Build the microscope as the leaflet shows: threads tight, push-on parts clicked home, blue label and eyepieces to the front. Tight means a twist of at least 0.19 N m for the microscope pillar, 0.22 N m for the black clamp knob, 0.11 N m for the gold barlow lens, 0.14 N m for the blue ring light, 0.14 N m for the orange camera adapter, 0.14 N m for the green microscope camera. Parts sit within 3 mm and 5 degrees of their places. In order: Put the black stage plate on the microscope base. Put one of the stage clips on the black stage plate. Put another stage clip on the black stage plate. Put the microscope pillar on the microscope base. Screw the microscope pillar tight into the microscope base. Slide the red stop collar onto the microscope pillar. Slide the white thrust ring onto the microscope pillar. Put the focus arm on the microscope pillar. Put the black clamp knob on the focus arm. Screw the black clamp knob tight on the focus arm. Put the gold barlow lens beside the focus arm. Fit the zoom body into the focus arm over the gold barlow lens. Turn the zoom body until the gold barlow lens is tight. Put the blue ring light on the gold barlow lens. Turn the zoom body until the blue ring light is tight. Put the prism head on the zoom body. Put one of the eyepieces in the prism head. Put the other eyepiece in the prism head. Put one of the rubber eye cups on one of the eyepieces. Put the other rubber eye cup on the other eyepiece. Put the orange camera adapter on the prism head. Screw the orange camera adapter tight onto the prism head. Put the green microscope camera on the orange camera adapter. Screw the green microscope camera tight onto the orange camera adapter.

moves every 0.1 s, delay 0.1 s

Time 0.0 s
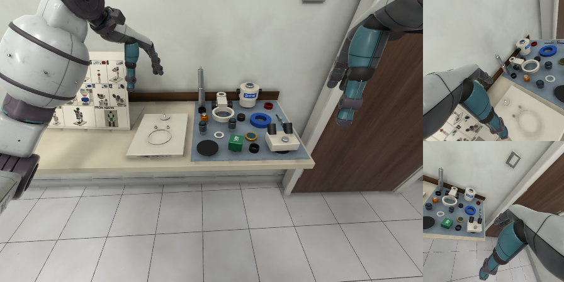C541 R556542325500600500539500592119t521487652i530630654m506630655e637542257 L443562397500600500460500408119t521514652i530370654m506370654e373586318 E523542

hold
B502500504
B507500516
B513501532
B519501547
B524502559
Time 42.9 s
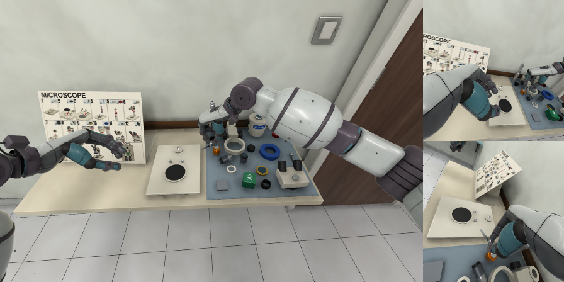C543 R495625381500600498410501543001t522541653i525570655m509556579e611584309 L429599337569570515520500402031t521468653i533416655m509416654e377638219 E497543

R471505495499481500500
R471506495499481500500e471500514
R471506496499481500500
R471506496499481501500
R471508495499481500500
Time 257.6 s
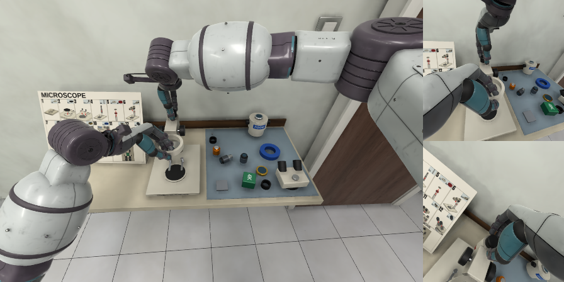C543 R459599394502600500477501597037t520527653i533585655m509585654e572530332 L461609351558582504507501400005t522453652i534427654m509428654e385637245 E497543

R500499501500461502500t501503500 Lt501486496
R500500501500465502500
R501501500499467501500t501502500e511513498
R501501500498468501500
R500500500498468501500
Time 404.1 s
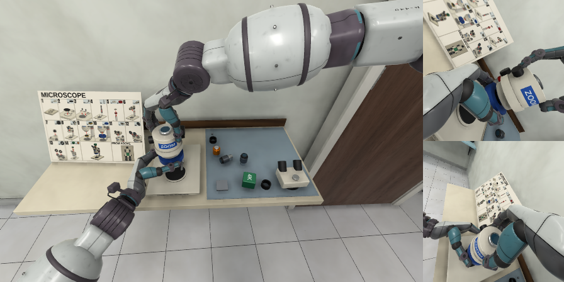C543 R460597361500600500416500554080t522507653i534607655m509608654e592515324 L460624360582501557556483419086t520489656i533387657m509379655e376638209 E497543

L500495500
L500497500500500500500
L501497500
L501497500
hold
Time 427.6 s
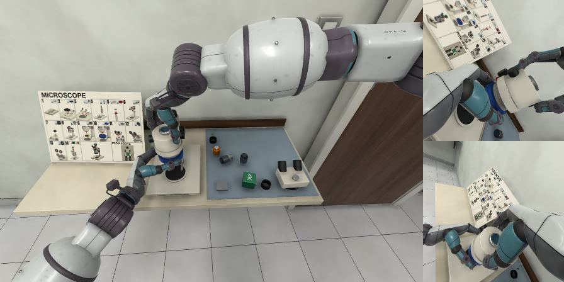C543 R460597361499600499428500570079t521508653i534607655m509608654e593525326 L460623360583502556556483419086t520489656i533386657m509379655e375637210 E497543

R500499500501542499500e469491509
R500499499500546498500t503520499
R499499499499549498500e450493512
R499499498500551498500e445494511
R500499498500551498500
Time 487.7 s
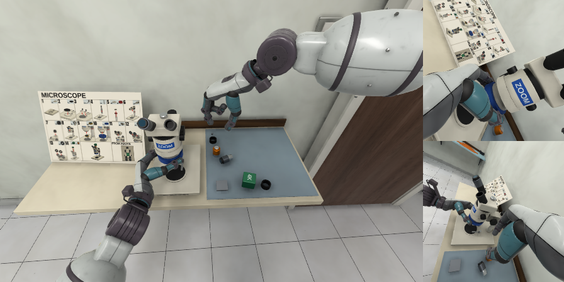C543 R503590363494600499410496544022t522528653i522588655m509555593e631526303 L460622359569502573572483433085t520488656i534386657m509379655e398651202 E497543

R510533515492515508500
R511533515492515508500e506518496
R510534515492516507500e503515498
R510534514492516507500e504516497
R510534514492516507500
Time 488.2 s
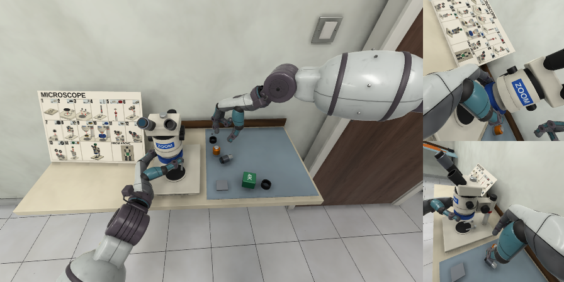C543 R508608371479597487428494569022t522528653i522588655m509555593e634536301 L460622359569502573572484433085t520488656i534386657m509379655e398651202 E497543

R511534515492516507500
R511534514493515507500
R510535514493515507500e500517499
R507537510494512505500e498515501
R505536506497507503500e496517502
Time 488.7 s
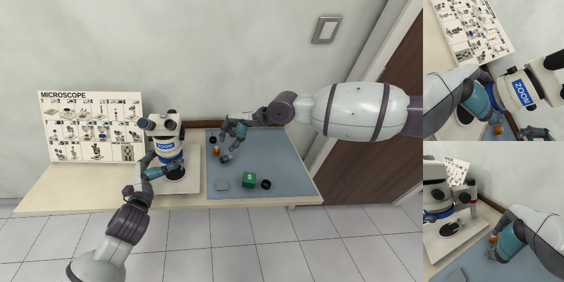C543 R513627378462590480451499587022t522528653i522588655m509555593e635546301 L460622359569502573572484433085t520488656i534386657m509379655e398651202 E497543

R502524503499504502500e498511501
R501508501e500502500
R500501500
hold
hold
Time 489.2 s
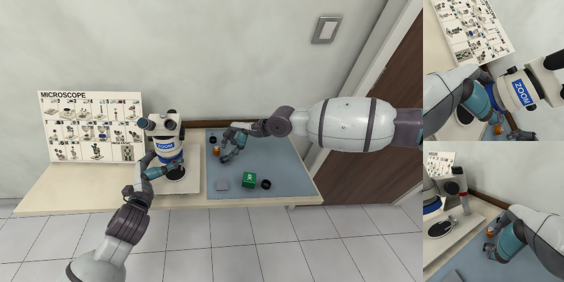C543 R514636380457588480458500591022t522528653i522588655m509555593e634551301 L460622359569502573572484433085t520488656i534386657m509379655e398651202 E497543

hold
R503508501500499500500
R505517502500498500500
R505521502500498500500
R502519501
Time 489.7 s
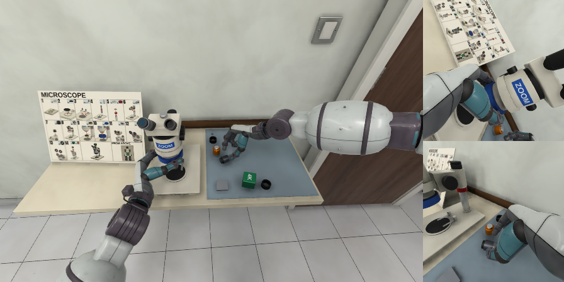C543 R515641381458588479456500590022t522528653i522588655m509555593e634553301 L460622359569502573572484433085t520488656i534386657m509379655e398651202 E497543

R498517499500499500500
R495514497
R496510497
R498506499
R499503500
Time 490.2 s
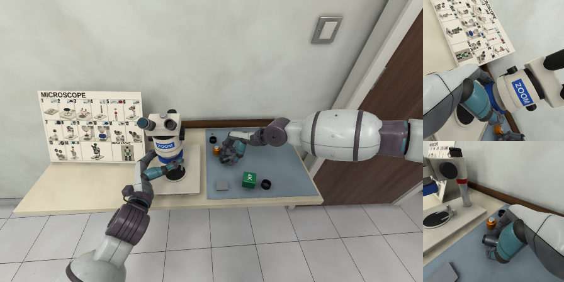C543 R514649380458588479455500589022t522528653i522588655m509555593e632557302 L460622359569502573572484433085t520488656i534386657m509379655e398651202 E497543

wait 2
Rt500502500i500499500
Rt500505500i500496500
hold
Rt499504500i500496500
Rt499504500i500496500
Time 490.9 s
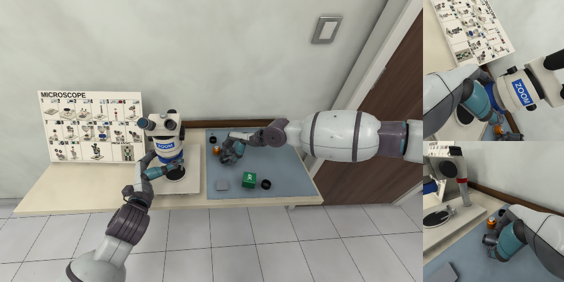C543 R514649380458588479455500589016t522532653i523584655m509555593e631558302 L460622359569502573572484433085t520488656i534386657m509379655e398651202 E497543

Ri501496500
Rt500501500i500498500
R500499500t501507498i501493498m500500498
R500498500t501513497i502488497m500499496
R501495500t501514496i502486496
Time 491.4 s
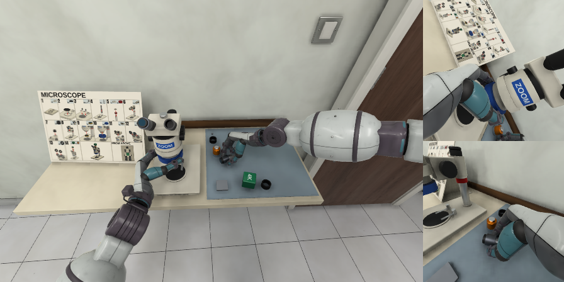C543 R514649380458588479455500589013t522534653i523582655m509555592e631558302 L460622359569502573572484433085t520488656i534386657m509379655e398651202 E497543

R502492500t501509498i501491498m500500496e501493500
R503486501t501504499i500495499m500500496
R504481502m500500496
R504481502t501505499m500500496
R504482502m500500496
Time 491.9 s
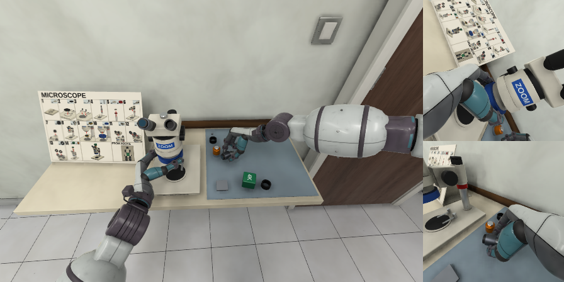C543 R515643380458588479455500589013t522534653i523582655m509554585e633555301 L460622359569502573572484433085t520488656i534386657m509379655e399651202 E497543

R502488502
R501494501m500500497
hold
Rm500501498
hold
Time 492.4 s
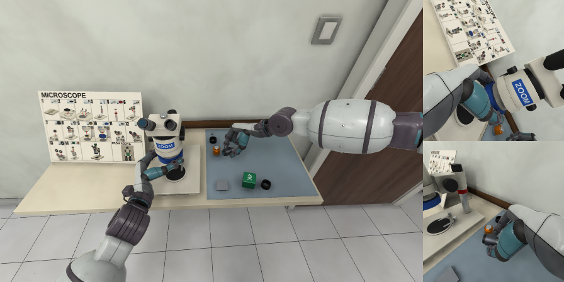C543 R516638381458588479455500589014t522534653i523582655m509555580e634553300 L460622359569502573572484433085t520488656i534386657m509379655e399651202 E497543

hold
R497481491498497505500
R493461483497493511500e513501487
R493452480497491514500t501506499m500501499
R492453480496491514500t501508498i501493498
R492453480495491514500t501510498i501491498
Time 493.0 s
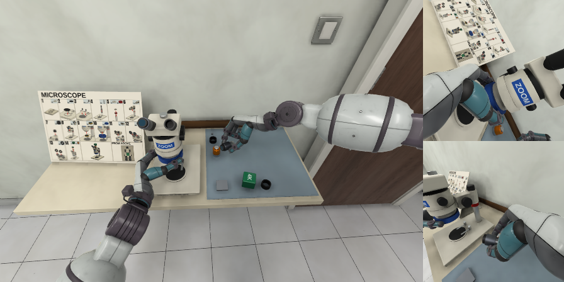C543 R513622374448580471447496585014t522534653i523582655m509556579e639554296 L460622360569502573572484432085t520488656i534386657m509379655e398651202 E497543

R491453480496490514500t501511497i501490497e507510490
R492453480496490514500t501512497i502488497e505509492
R491453480495491515500t501514497i502487497e503510494
R491454480495491515500
R491454480495491514500
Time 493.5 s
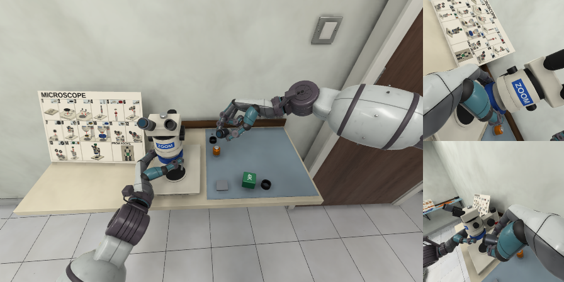C543 R508597363436563457436487576013t521535653i523582654m509556579e643559290 L460622359569502573572484432085t520488656i534386657m509379655e398651202 E497543

R489455479495490515500
R486457477495490516500
R481464474495490516500e489532502
R476471472495490515500e482547503
R468483469495490515500e472560504
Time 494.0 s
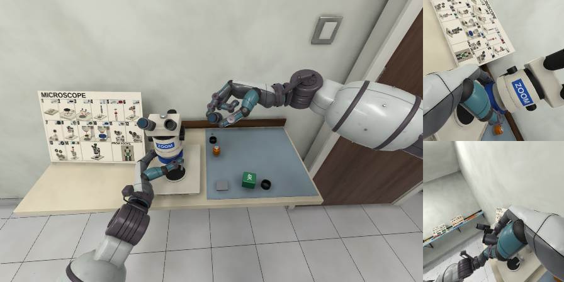C543 R500574350431542441429475566013t521535653i523582655m509556579e641568290 L460622360569502573572484433085t520488656i534386657m509379655e398651202 E497543

R462493469495490516500e463567504
R456499475495490516500e452568507
R452503484495490515500e440567509
R451505498495491514500
R455507510496492513500t502510497i501489497
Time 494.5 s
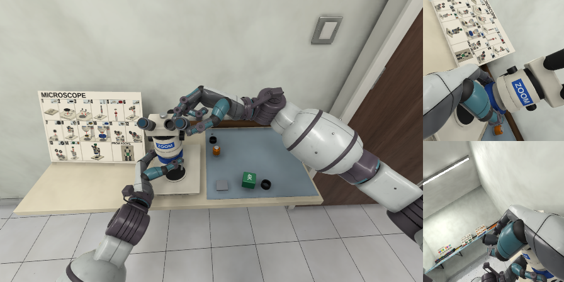C543 R478570337434518427427460555013t521535653i523582655m509556579e619600293 L460622360569502573572484433085t520488656i534386657m509379655e398651202 E497543

R472510516498495508500t502509498i501490498e451527510
R489512515499498503500t502507498i501492498e470520501
R499509509t502509498i501491498e487512498
R501504503t501508498i501492498
Rt501507499i501494499
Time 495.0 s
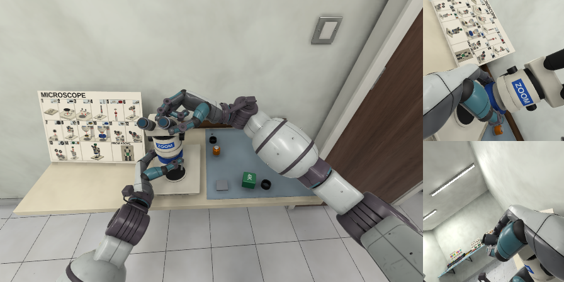C543 R469574344438510422428454552014t522535653i523582655m509556579e597614297 L460622359569502573572484433085t520488656i534386657m509379655e398650202 E497543

R500500500t501505499i501495499
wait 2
R500499501499499501500
R500499502498498502500
R500500502499498502500
hold
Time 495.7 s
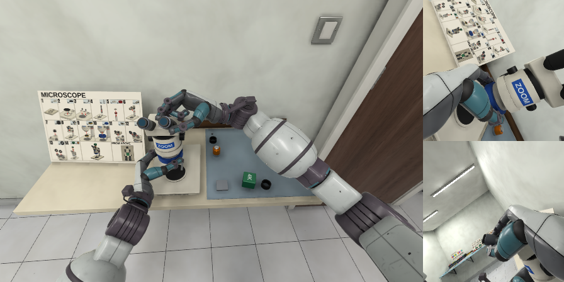C543 R469574344439508421428454552014t522534653i523582655m509556579e596615297 L460622359569502573572484433085t520488656i534386657m509379655e398651202 E497543

R500499500500499501500
hold
hold
R500500500
hold
R499501501499499501500
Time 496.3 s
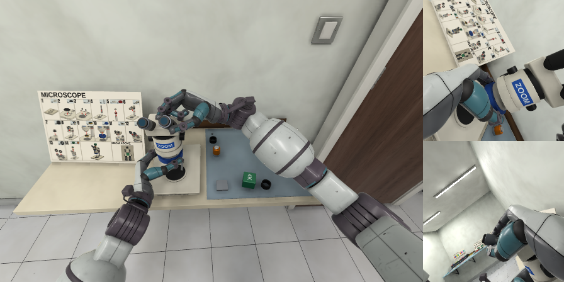C543 R469574344440507421428453551014t522534653i523582655m509556579e594616298 L460622359569502573572484433085t520488656i534386657m509379655e398651202 E497543

R499502501e489508497
R499502502499499501500e488510496
R499502502e490508497
R500502502e494505499
R500502502
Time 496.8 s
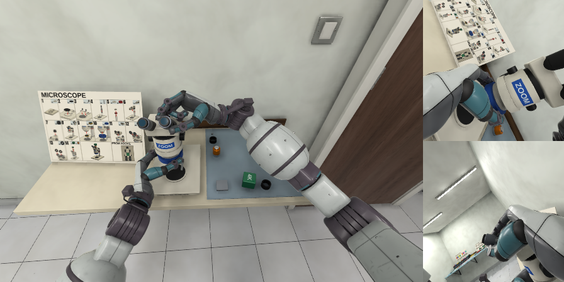C543 R468575345441505420428453550014t523534653i523582655m509556579e590619297 L460622360569502573572484433085t520488656i534386657m509379655e399651202 E497543

R500503503t500507498i501494498
R500503503t499509498i500492498
Rt499511498i501491498
Rt499512497i501490497
Rt500513497i502488497
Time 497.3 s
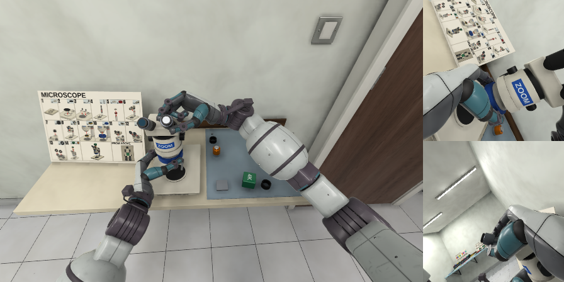C543 R469575346441505420428453550013t523535653i523581654m509556579e589620297 L460622360569502573572483433085t520488656i534386657m509379655e398651202 E497543

hold
R499502502t500514496
R499505505
R500508508
R500508508
R500504505t500510498i501492498
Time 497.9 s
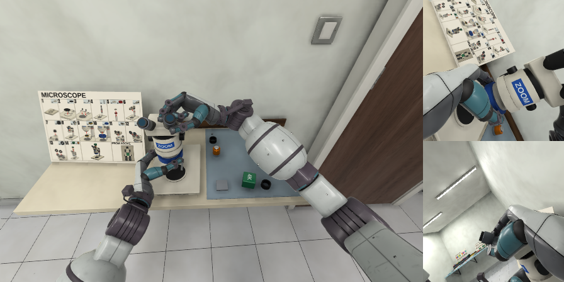C543 R469577347441505420428453550005t523540652i524575653m509556579e588620297 L460622360569502573572483433085t520488656i534385657m509379655e398651203 E497543

R500503504
Rt499510498i501491498
Rt498511497i501490497
Rt498512497
Ri501490497 Lt501519497i500493498
Lt502522496i500492497
